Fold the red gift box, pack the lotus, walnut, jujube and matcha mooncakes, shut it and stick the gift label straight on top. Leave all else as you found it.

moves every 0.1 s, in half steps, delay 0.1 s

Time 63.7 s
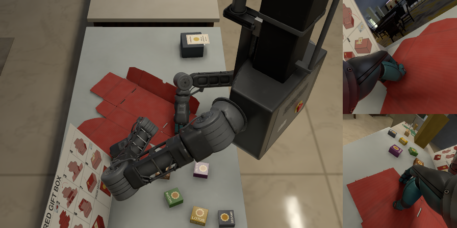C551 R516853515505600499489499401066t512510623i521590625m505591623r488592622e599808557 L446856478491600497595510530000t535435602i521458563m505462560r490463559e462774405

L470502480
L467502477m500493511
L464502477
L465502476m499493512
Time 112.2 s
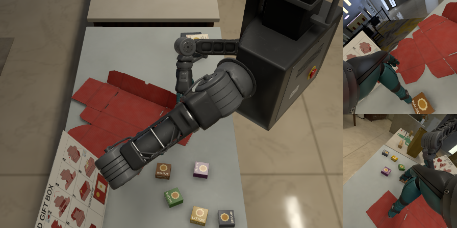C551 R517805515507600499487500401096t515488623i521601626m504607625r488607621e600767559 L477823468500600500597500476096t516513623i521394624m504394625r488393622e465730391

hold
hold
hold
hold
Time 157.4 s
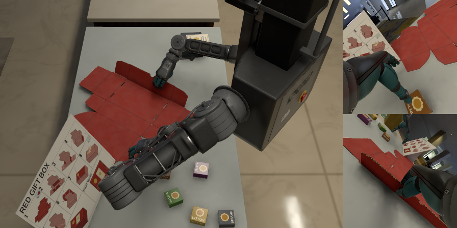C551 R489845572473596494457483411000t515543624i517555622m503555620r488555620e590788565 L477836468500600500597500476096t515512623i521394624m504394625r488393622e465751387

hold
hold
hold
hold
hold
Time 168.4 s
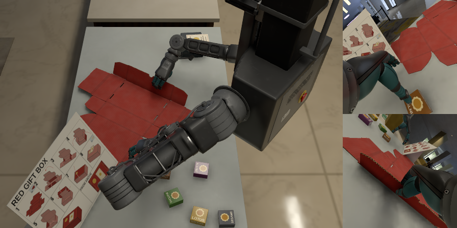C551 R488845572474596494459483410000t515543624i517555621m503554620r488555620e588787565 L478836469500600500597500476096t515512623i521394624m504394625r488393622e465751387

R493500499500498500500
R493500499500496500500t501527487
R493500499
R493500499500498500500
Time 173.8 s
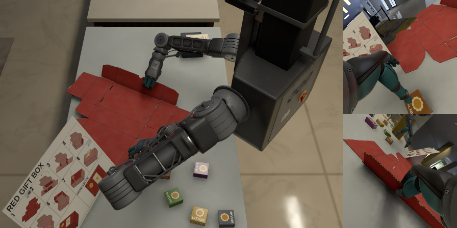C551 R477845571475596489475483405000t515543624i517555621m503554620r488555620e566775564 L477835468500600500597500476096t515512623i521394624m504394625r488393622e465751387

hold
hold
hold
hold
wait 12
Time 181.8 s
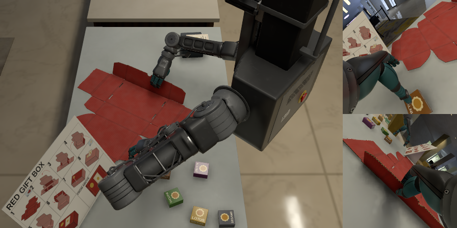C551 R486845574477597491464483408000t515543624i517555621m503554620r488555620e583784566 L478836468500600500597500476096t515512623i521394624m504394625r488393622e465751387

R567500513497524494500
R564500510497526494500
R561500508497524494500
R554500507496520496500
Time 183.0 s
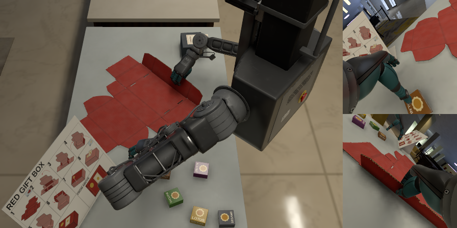C551 R511845578480598494435483426000t515543624i517555621m503554619r488555620e614790566 L477836468500600500597500476096t515512623i521394624m504394625r488393622e465751387

Re511466543
Re509466541
R499500499e506464538
Re503462538
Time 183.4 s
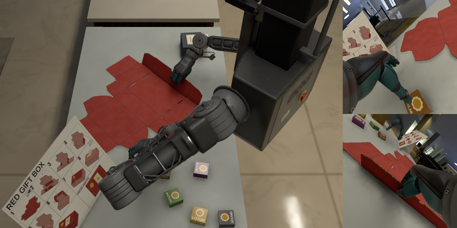C551 R511845578481598495435483426000t515543624i517555621m503554619r488555620e616784574 L478836469500600500597500476096t515512623i521394624m504394625r488393622e465751387

Re501468531
hold
hold
hold
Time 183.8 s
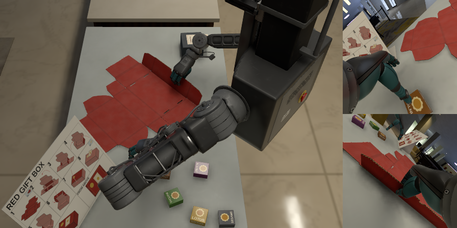C551 R511845578481598495435483426000t515543624i517555621m503554619r488555620e617778580 L478836469500600500597500476096t515512623i521394624m504394625r488393622e465751387

hold
R518500487499510499500
R536502473497522497500
R545504463497528497500
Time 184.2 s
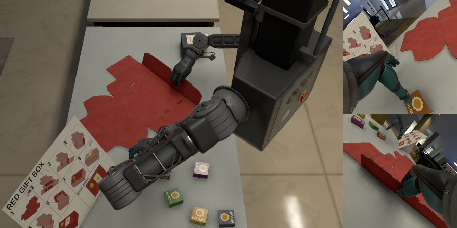C551 R511845578481598494435483426000t515543624i517555621m503554619r488555620e619778580 L477835469500600500597500476096t515512623i521394624m504394625r488393622e465751387

R538502462497528497500e559484501
R528502461497530497500
R523502458497532497500
R518504454497532497500
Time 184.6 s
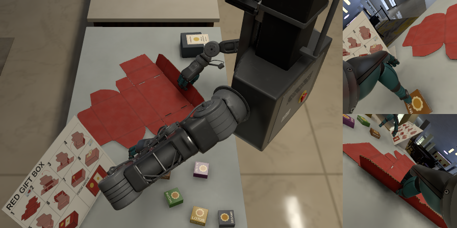C551 R520845569482598497419483443000t515543624i517555621m503554619r488555620e632775580 L478836469500600500597500476096t515512623i521394624m504394625r488393622e465751387

R513504454494534497500
R500502453494536497500
R488502451494536497500
R476502450494538500500i503484492m502489494r500503502
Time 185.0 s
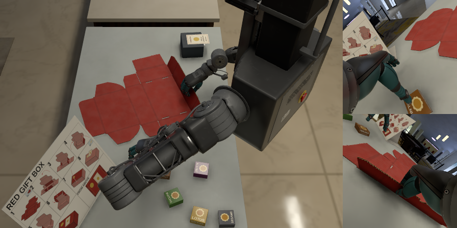C551 R522846559482598498408483465000t514542624i517554621m503555619r488555620e638776576 L478835469500600500597500476096t515512623i521394624m504394625r488393622e465751387

R470502450494540500500
R468502449494540497500
R470502450496536499500t502528487i502487494r500500499
R480502465497524500500
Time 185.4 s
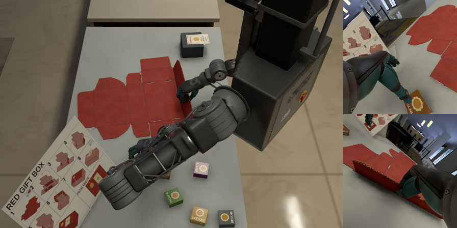C551 R517846548482598499402482491000t514542624i519553621m506555619r488558622e637789560 L478836469500600500597500476096t515512623i521394624m504394625r488393622e465751387

R494502486499510499500t503528486m499488493r500501500
Ri499489494r500499500
Ri498490495r500496498
hold
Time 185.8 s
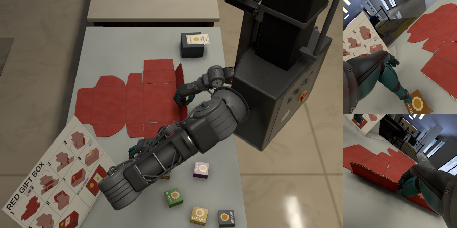C551 R514845544482598499402483502000t514542625i522553621m505555620r488558622e636794552 L477836469500600500597500476096t515512623i521394624m504394625r488393622e465751387

Rt504529486i499488494r500499500
R496504496500504500500t505529486r500501501
R483504486497512500500
R474506475496520499500
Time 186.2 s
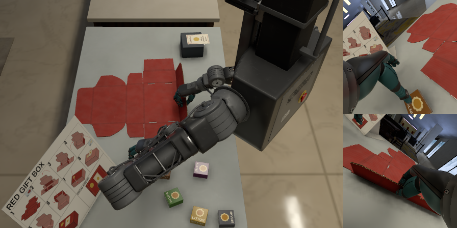C551 R514845544482598500402482502000t514542625i521553621m505555620r487557621e636794551 L477836469500600500597500476096t515512623i521394624m504394625r488393622e465751387

R471508470496524499500
R478508468497526500500r500501501
R490510469497526500500
R500512467496526499500
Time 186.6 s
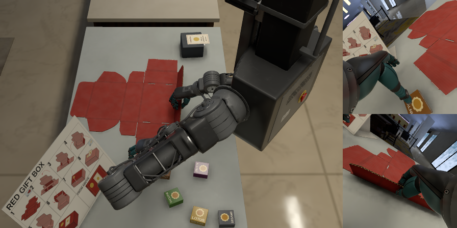C551 R508845539482598501403482518000t514542625i521552621m505555619r487558622e631800538 L477836469500600500597500476096t515512623i521394624m504394625r488393622e465751387

R506512467494528500500t506529486r500502500e500510409
R510512466494530500500e503506415
R514512467496530499500r500499500e503500438
R522510471496530499500r500496499e510496457
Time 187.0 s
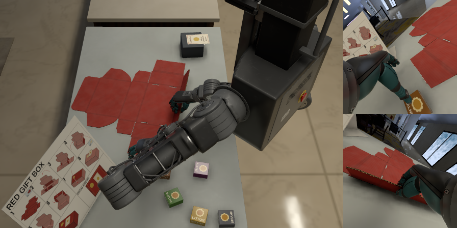C551 R508845533480598502409481536000t514542624i521552621m505557619r487561623e631802522 L477835469500600500597500476096t515512623i521394624m504394625r488393622e465751387

R533510473494528500500e520494467
R540510474494528500500r500500499e526492475
R542510476496526499500e526492481
R533510479496524499500e518492489
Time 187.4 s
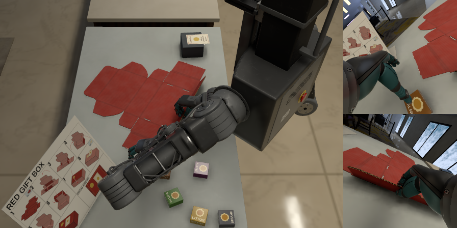C551 R513845528480598503418481554000t515542624i521552621m505556619r487559622e635801515 L477836469500600500597500476096t515512623i521394624m504394625r488393622e465751387

R522510482494522500500t506529486i499487494r500499500e508496497
R514510488496518499500e501500501
R508510491
Rt507530486i495490495
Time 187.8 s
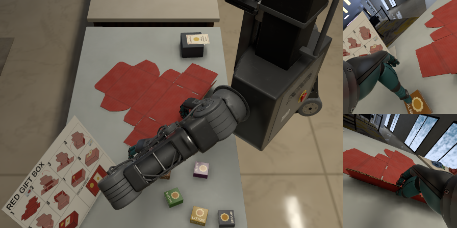C551 R517845525479598505427481566000t515541625i525551621m505557619r487560622e637800514 L477836469500600500597500476096t515512623i521394624m504394625r488393622e465751387

hold
Ri495489494
R505510494496506499500i497487493e499500499
R507510493496516499500e491502497
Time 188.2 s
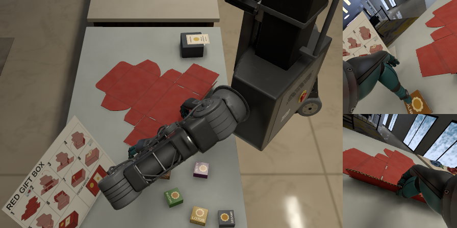C551 R517845525480598505428481566000t514541625i521552621m505557619r487560622e637800514 L477835469500600500597500476096t515512623i521394624m504394625r488393622e465751387

R507510490497524497500e484504499
R507510490499526499500e480506501
R505510491499522499500e483506501
hold
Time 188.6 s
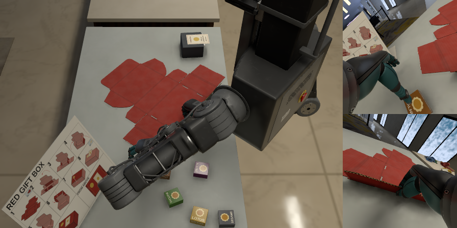C551 R518845524480598507436481574000t513541625i517552621m505557620r487561622e634801514 L477835469500600500597500476096t515512623i521394624m504394625r488393622e465751387

hold
hold
Rt510530485i502487493r500499500
Re497490497 L501502499e499492504
R503512497e496480499 Le497486509
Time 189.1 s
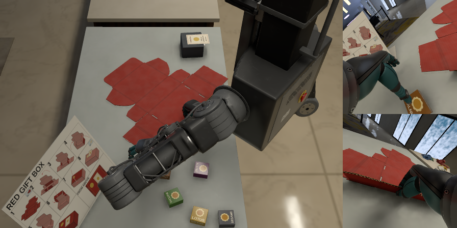C551 R518845523480598509440481578000t513541625i517552620m505557620r487561623e633801514 L477835469500600500597500476096t515512623i521394624m504394625r488393622e465751387

Re497472500 Le499482510
Re494470500 Le502482510
R501510499e494468500 Le503482508
Re496472499 L500500497e502484507
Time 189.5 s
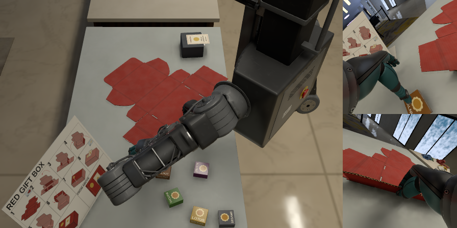C551 R518845523481598509440481578000t513541624i518552620m505557620r487561623e633796514 L478836469500600500597500476096t515512623i521394624m504394625r488393622e465748389

Le500488506
hold
L500498500
hold
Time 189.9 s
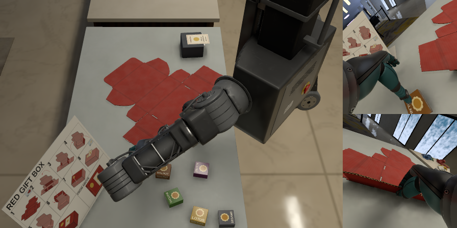C551 R518845523481598508440481578000t513541624i518552620m505557620r487561623e632792514 L478836468500600500597500476096t515512623i521394624m504394625r488393622e465745390

hold
hold
hold
Le514510485
Le526520475
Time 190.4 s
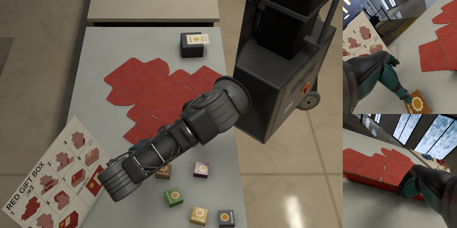C551 R518845523481598508441481578000t513541624i518551620m505556620r487561623e632792514 L477835469500600500597500476096t515512623i521394624m504394625r488393622e465745390

R504510498 Le529522472
Le527522476
Le529522478
Rt511531486i502487493r500500501 Le530522476
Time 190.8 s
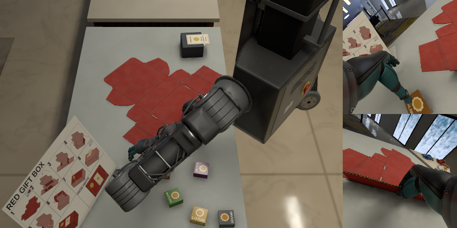C551 R518845523481598508440481578000t513541624i518552620m505557620r487561623e633792515 L477835469500600500597500476096t515512623i521394624m504394625r488393622e470750385

Le532522478
Le533522479
Rm500486493r500502501 Le535522480
Le537524480
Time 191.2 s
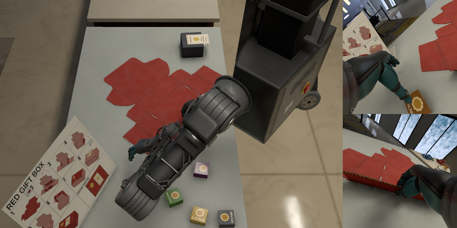C551 R518845523481598508440481578000t514541625i523550620m505557620r487562624e633792515 L477835469500600500597500476096t515512623i521394624m504394625r488393622e477754380

Le540526480
Le543526480
Rt507530485i497491496m496487494r501494497 L500500500e546528483
Le550528484
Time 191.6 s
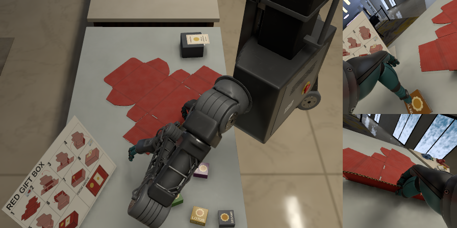C551 R518845523481598508441482578000t516541625i523551620m509556620r487564625e633792515 L477835469500600500597500476096t515512623i521394624m504394625r488393622e486760376

Rt508530485i497489494m496486493r500498499 Le557530485
Rt510530485r500496499 Le562530486
R501510499 L503502500500502500500e568532489
Rt511531485i500488494r500498499 Le572532493
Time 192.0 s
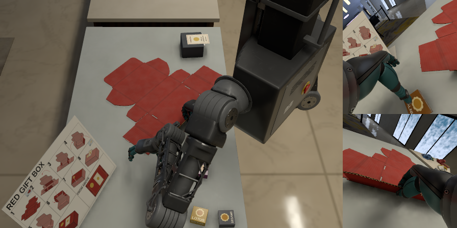C551 R518845523480598508441482578000t513541625i519551620m506557620r487562623e633792515 L477835468501600500597500476096t515512623i521394624m504394625r488393622e497766373

L503500500e576532497
Le572528502
hold
hold
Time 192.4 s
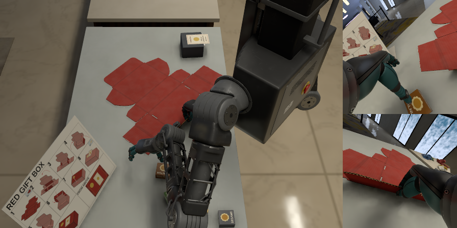C551 R518845523480598508440481578000t512541625i518552620m505556620r487562623e632792515 L478835469501600500597499476096t515512623i521394624m504394625r488393622e513772372

hold
hold
Rt511527488m499489494 L505498524500516500500t500497501i500505501m500504500r500504500
Rt505512496i501495498m500495498r500499500 L506496549500532500500t500488501i500515501m500512500r500512500
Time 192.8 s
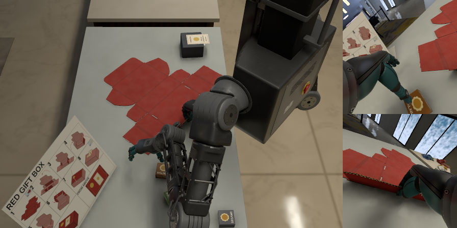C551 R518845523480598508441481578000t512541625i518552620m505556620r487562623e632792515 L478835469500600500597500474096t515512623i521394624m504394625r488393622e514773372

Rt500499500i500501500m501500500r500501500 L507496569503544500500m500512500
R506508503t500497500i499503500m501502500r500503500 L510496577501552499500t500489500i500505500m500505500r500510500
R509502511500492497500t500496500i499505501m500505501r500505500 L512494587501558499500t500496500i500502500m500505500r500504500
R514494524504480496500t502480499i499520504m500514503r500513499 L509492596503562497500t500496500i500503500m500502500r500503500
